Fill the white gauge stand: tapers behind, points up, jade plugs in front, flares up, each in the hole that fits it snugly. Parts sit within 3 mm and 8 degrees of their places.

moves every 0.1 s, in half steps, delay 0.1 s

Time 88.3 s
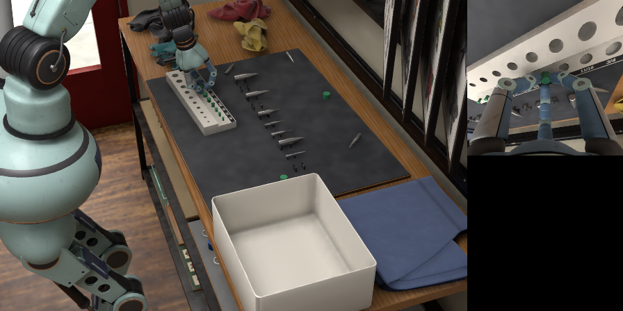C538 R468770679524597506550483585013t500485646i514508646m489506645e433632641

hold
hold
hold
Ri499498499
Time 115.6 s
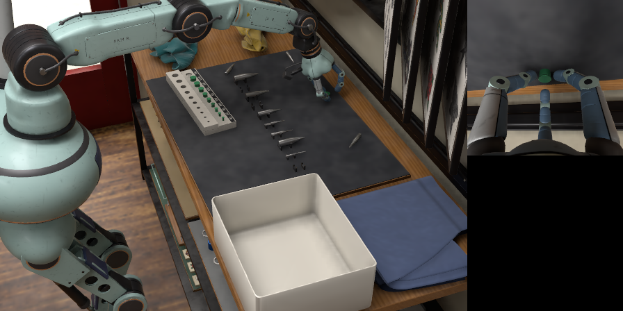C538 R561775675536593507529482594034t500475647i522512646m478512646e466689630

hold
Rt500506500m504498500
Rt500504500i496498500m504498500
Rt500502499i498499499m502499499
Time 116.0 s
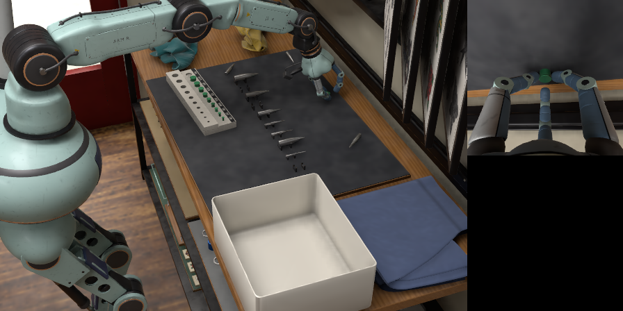C538 R561775675536593507529482594023t500482647i517510647m483510646e466689630

Rt500502499i497498499m503498499
Rt500504499i496497499m503498499
hold
Rt500503499
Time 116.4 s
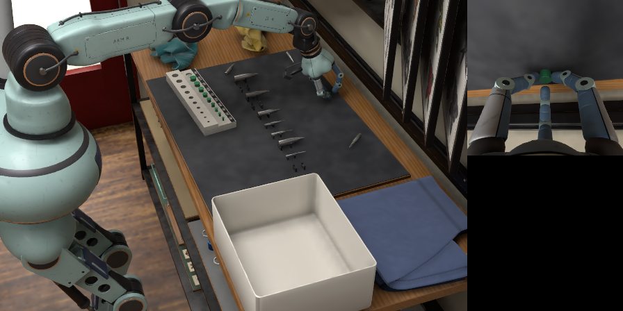C538 R561775675536593507529482594019t500483647i516510647m486508645e466689630

hold
Ri497497498
R500498500
R491486502
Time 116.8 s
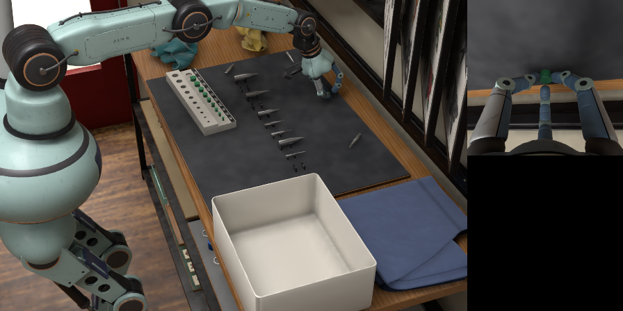C538 R560775675536593507529482594018t500483647i516510646m487508645e466689630

R480474505
R455470513500502500500
R433472519499504502500
R415474524499506502500
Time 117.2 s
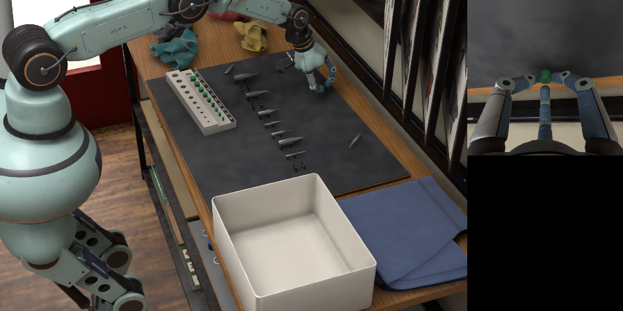C538 R552769677537593507530481593018t500483647i516510646m487508645e463671632

R403478527499506502500i498496499
R401482527499506504500
R401486527499506504500
R401488527499506504500
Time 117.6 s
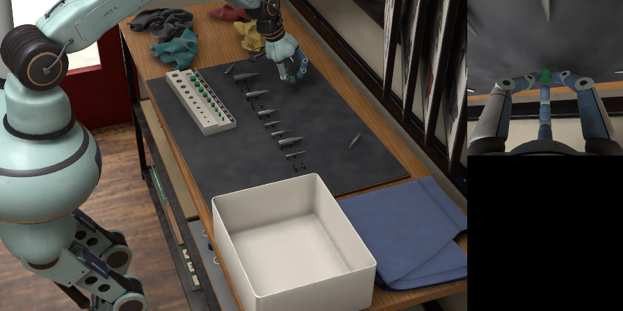C538 R527764684536593505535482592019t500483647i516510646m487508645e454653636

R401490527499506504500
R401492529499506504500
R401494529499506504500
R401496527499506504500
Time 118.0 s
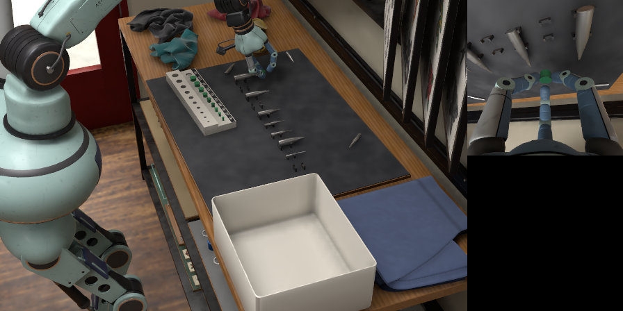C538 R505763690534594503540483590019t500483647i517510647m487508645e444644641

R399498526499506502500
R401500527499506502500
R401502529499506504500
R399504528499506504500
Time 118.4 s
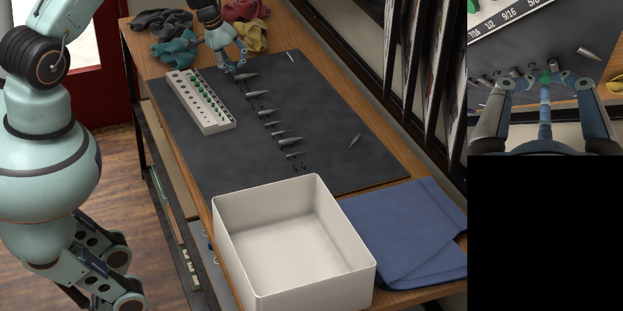C538 R483763696533594501544483588019t500483647i516510647m487508645e434638645

R401506529499506502500
R406508526499506502500
R415512524499504504500
R430514520501504504500
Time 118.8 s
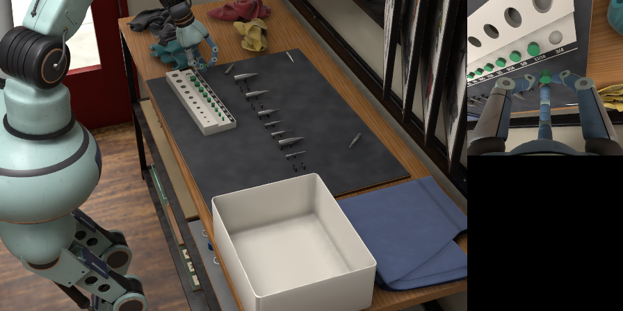C538 R465764701532595500547484587019t500483647i517510647m487508645e425636651

R448514515
R471512507
R489510501
hold
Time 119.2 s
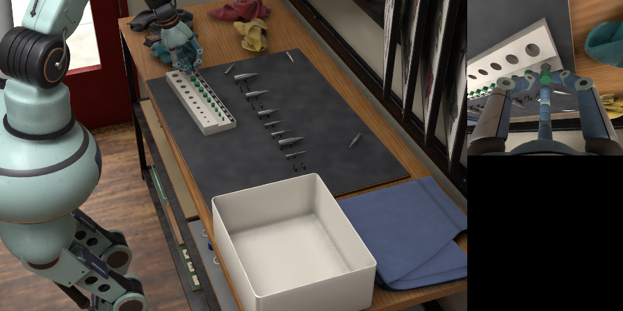C538 R458767702531595500548484586019t500483647i517510647m487508645e422637654

hold
hold
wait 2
R500502500
R498506499502500499500
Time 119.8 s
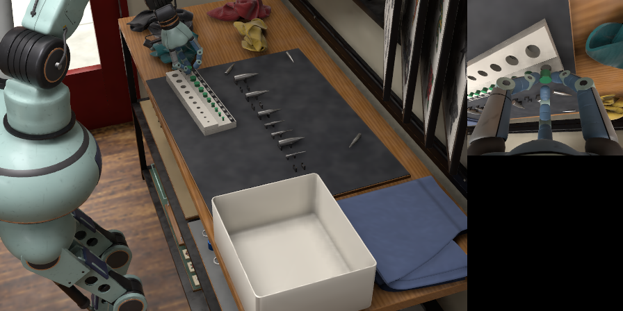C538 R458768702531595500548484586019t500483647i517510647m487508645e422638654

R496510501504500499500
R496510501
R502508501502500501500
R504506499
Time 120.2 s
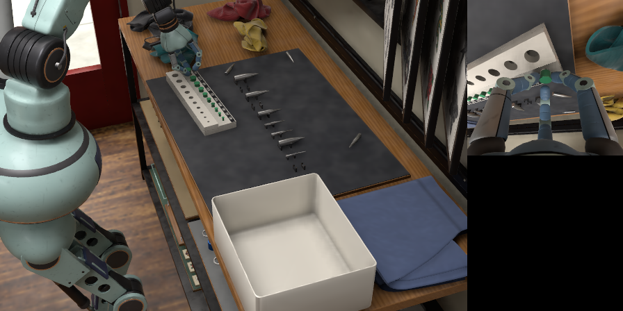C538 R458770702531595502548482586019t500483647i516509647m487508645e422638654

R504506499
R504504501
R502502501
R502504501
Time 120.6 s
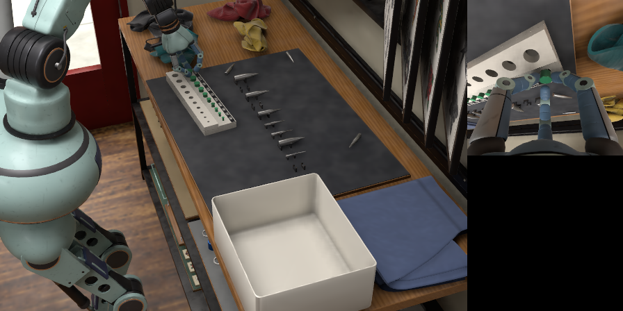C538 R458770702531595502548482586018t500483646i517510647m487508645e423639654

hold
R500500500
hold
hold
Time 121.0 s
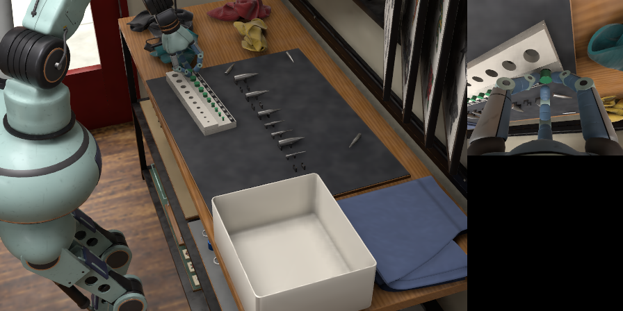C538 R458770702531595502548482586018t500483646i517510647m487508645e423639654

hold
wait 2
R500502500498500501500
R499502502495500503500
R500502500497500503500
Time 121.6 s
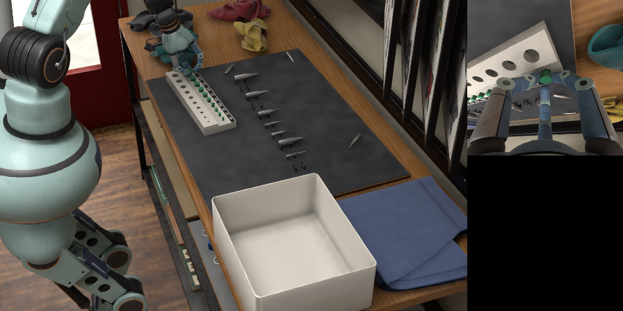C538 R458770702530595500548485586018t500483646i516510646m487508645e423640654

hold
hold
Rt500501500i498497499
Ri499499500
Rt500499500i501500500m499501500
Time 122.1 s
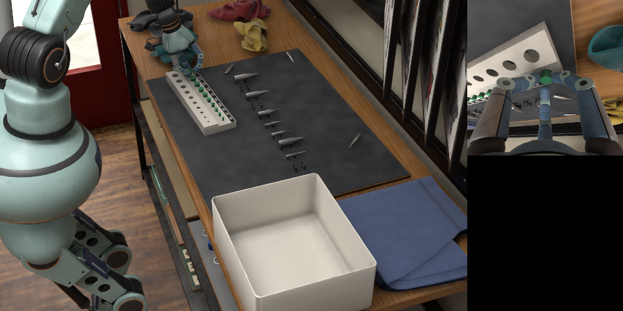C538 R458770702529596500549485586018t500483646i516510647m487508645e423640654

Rt500496500i503501500m497502500
Rt500495500i504502500m496502500
Ri504502500
Rt500496500m498501500
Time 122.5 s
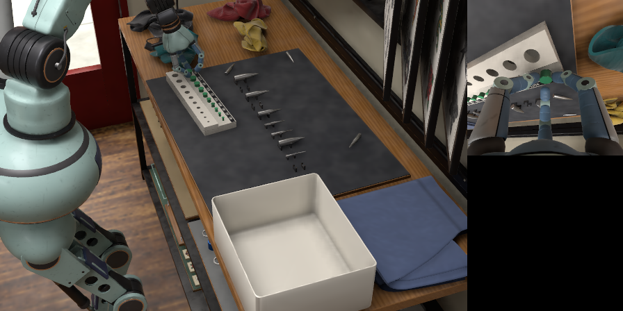C538 R458770702529596500549485586025t500480646i519512646m483510645e423640654

Rt500496501i504501501
Ri503501501
Rt500497501i504501501
hold
Rt500497501
hold
R502500501
R502488501499502502500i504501501
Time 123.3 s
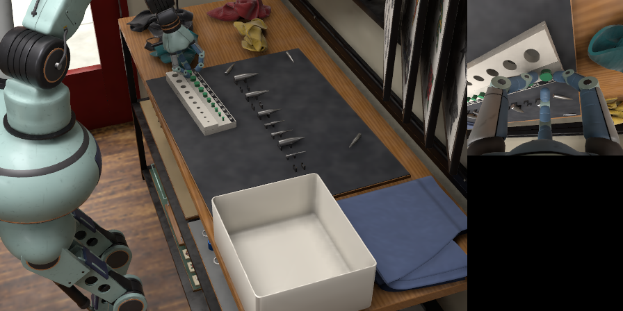C538 R458770702529596500549485586028t500478646i521512646m483510645e423639654

R505474497501504504500t500497501
R511464491501510511500t500499500i499500500m499501500
R517464484501516519500t500501500i497499500m498501501
R524468482502520523500t500501500m498501501
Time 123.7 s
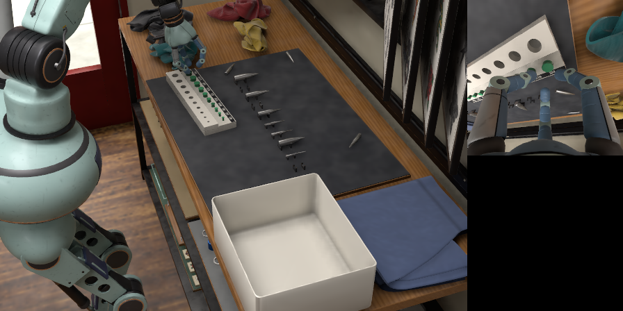C538 R461763700519598499558490581031t500476647i521512647m481511646e425635650

R524474480503522526500m498501501
R524478480505524528500
R521484483503522526500
R513494489502512515500
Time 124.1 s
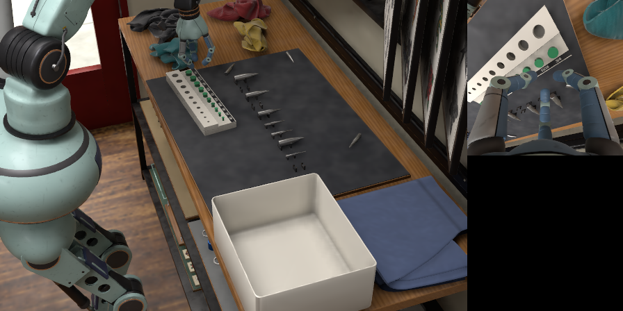C538 R465758696502600500570499571031t500476647i520512647m480512646e432634644

R503506497501510504500
R500506500500540500500
R500502500500576500500
R500500500500590500500
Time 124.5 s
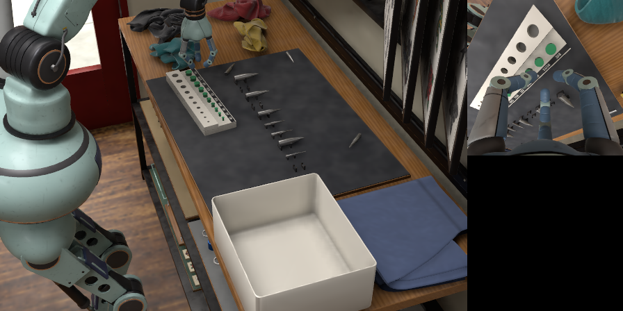C538 R465759696500600500589500546031t500476647i520512647m480512646e433635644

R500500500500594500500
R500500500500596500500
R500500500500594500500
R500500500500594500500
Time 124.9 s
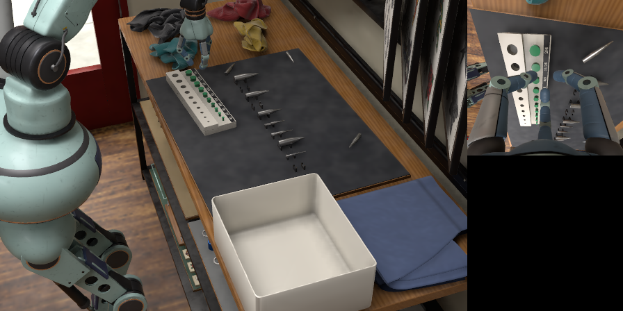C538 R465759696500600500595500468031t500476647i520512647m480512646e433635644

R500500500500594500500
R500500500501596498500
R500500500501592498500
R500500500500594500500
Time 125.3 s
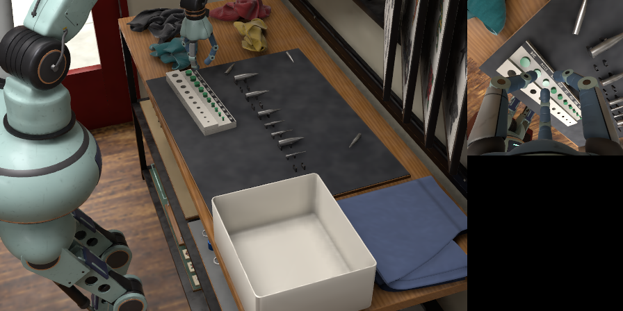C538 R465759696500600500558500418031t500476647i520512647m480512646e432635644

R500500500500594500500
R500500500500594500500
R500500500500588500500
R500500500500556500500
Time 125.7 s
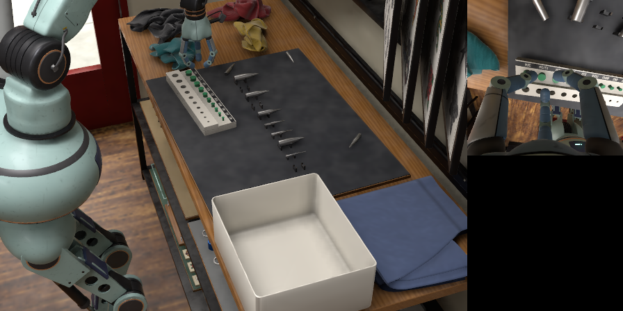C538 R465759696500600500492500400031t500476647i520512647m480512646e433635644

hold
hold
hold
Rt500497501i502501501m497502501
Rt500483505i514508504m485509505
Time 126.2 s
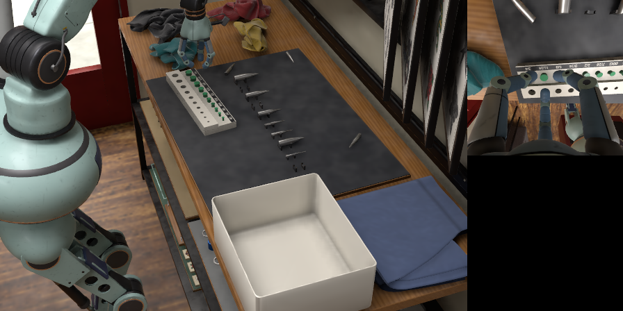C538 R465759696500600500483500401032t500476647i521512647m480512647e433635644

Rt500462505i533519504m467519505
Rt500454500i541523500m460523500
Rt500463495i537521495m464521495
Rt500478495
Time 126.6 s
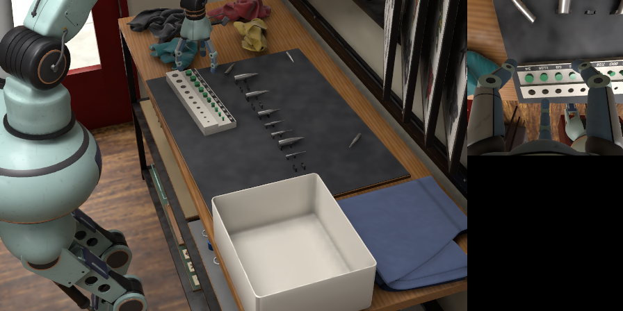C538 R465759696500600500483500401125t500428650i561535650m440535650e433635644

Rt500488497
Ri503502499
hold
R504498495t500507500i495497500m505497500
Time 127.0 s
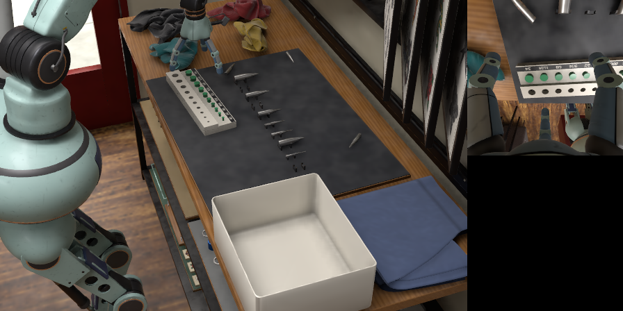C538 R465759696500600500483500401142t500417647i571541647m430541647e433635644

R528492472t500514500i490494500m510494500
R554486448i490494500m510494500
R567482436t500509499i491495499m509494499
R570482432t500506500i491495500m509494500
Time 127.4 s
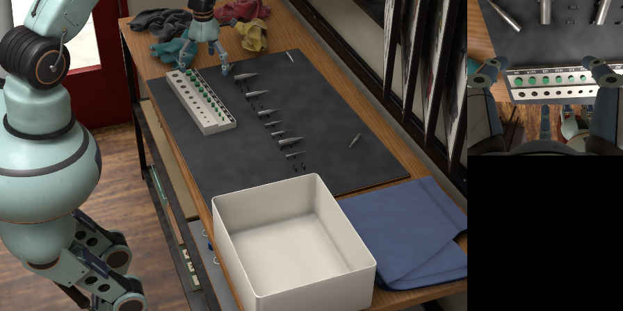C538 R475756686500600500483500401121t500431647i559534647m441534647e437633638

R573484431t500505500i490494500m510494500
R574484427t500505500i490494500m511494500
R576484427t500507500i490494500m510494500
R575484429t500508500i490494500m510494500
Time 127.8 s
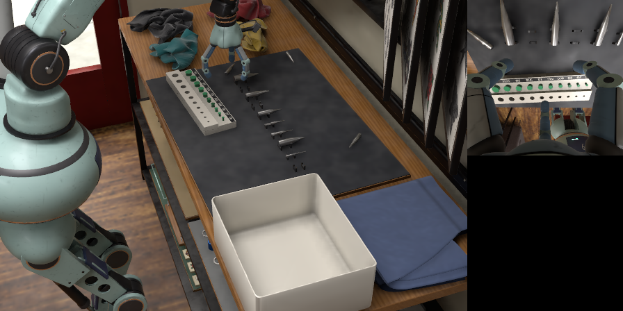C538 R492753671500600500483500401097t500439647i547527647m454527647e443631629

R575486429t500509500i490494498m510494497
R573488431t500509500i490494494m510494493
R570490432t500509500i490494490m510494489
R565492437t500508500i489494488m511494489
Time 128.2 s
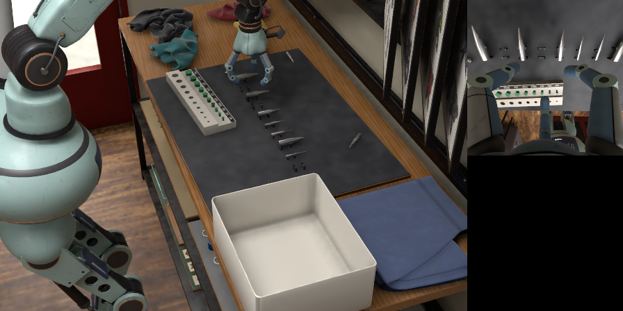C538 R508750656500600500483500401068t500450647i534519641m467519640e450633621

R554494446t500512494i490494492m510494493
R542496460t500512490i490495496m510495497
R523502477t500512488i491495499m506497499
R508506494t500511491i495497499m505497499
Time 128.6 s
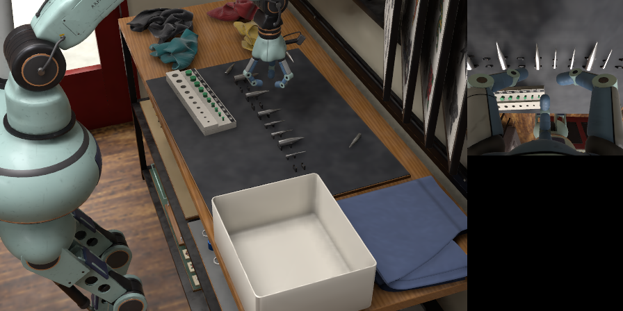C538 R517749647500600500483500401040t500465637i522512633m479512633e454635616

R500506500t500509496i496498500m504498500
Rt500507499i498499500
Rt500505500
Rt500504500
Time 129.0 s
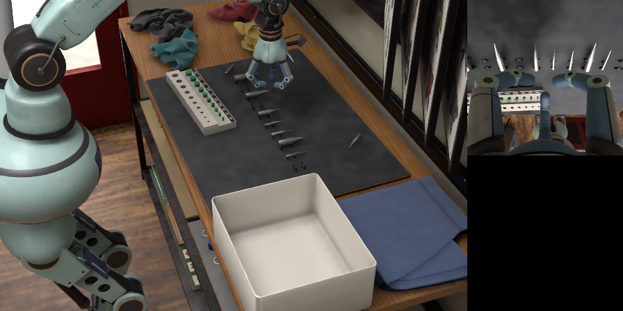C538 R517750647500600500483500401028t500475633i518510633m482511633e454636617

Rt500504499i498499499m502499499
Rm502498498
Ri501500500m499500500
Rt500501500i501500500
Rm499501501
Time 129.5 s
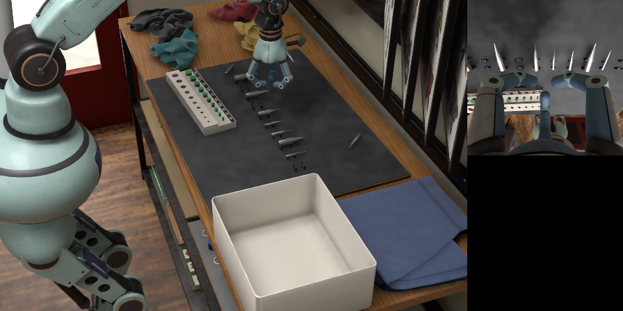C538 R517750647500600500483500401025t500479632i518510632m482510633e454636617

hold
R502502494500498500500t500505500i496498500m504498500
R511512468501488502500t500502499i498499499m503499499
R519526437503476505500t500504500i497498500m503498500
R522534421504468507500t500501499i498499499m502499499
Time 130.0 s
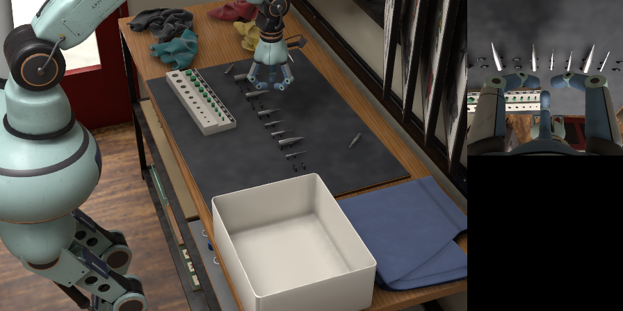C538 R519752642499600500490500401019t500482632i515509632m485509632e456637613

R523536415504466507500t500502501i498499501m501499501
R525540416504466507500t500501500i498499500m502499499
R525542418502468507500t500499500i500501500m500500501
R522542419502468507500t500500501i500500501
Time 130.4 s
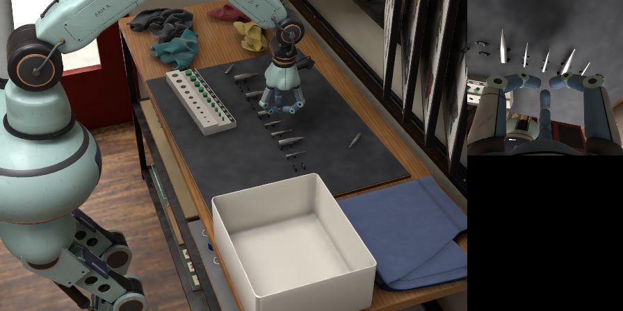C538 R524761623492600503515504401015t500484632i513507632m487508632e464644604

R521542423502470507500t500500501
R517536436502476507500t500501500
R513530452501480504500
R507520475
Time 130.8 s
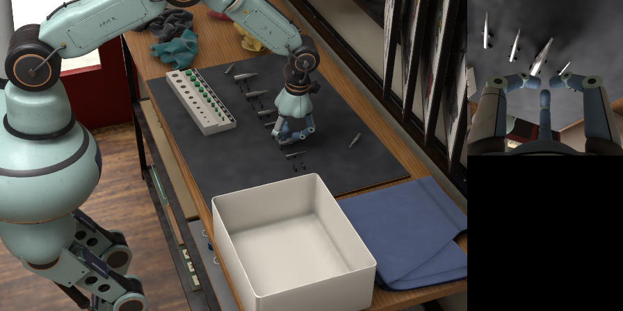C538 R528770607486599502537507407016t500484633i514508633m486508633e469653597

R504512493i500500499m500500499
R500506500500500500500
hold
hold
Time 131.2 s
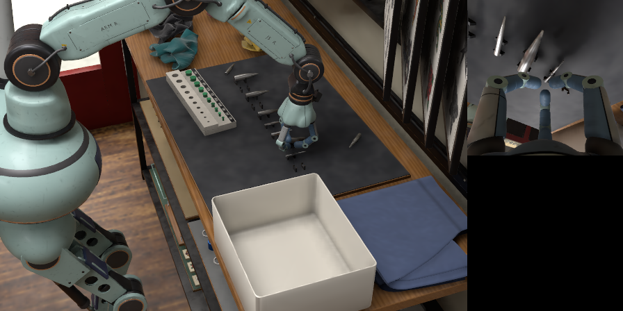C538 R528771606486599502538507408015t500484632i514508632m486508632e470655597

hold
hold
R521504499
R538510498
R538518498500502500500
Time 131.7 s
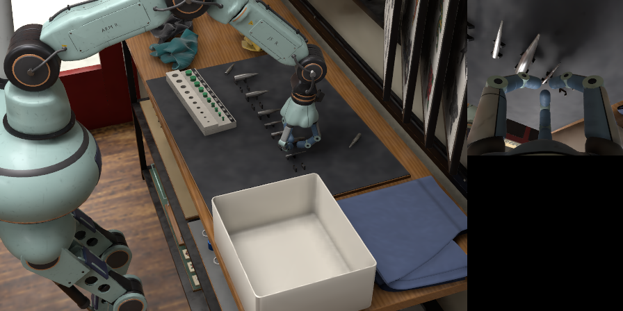C538 R533772606486599502538507408015t500484632i514508632m486508632e472659597

R527522499
R515524500
R504524499
R502518501
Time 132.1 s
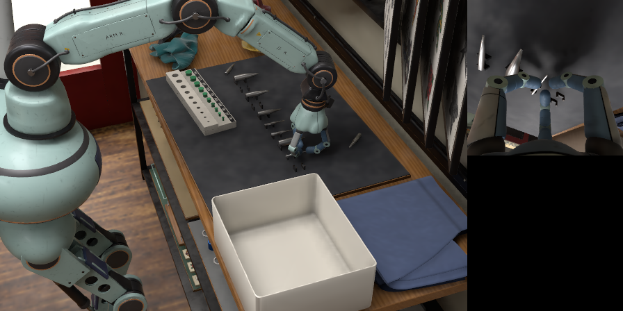C538 R536777606486599502537507407015t500484632i514508632m486508632e474666597

R500510500
R500504500
R500502500
hold
Rt500505500i496498500m504498500
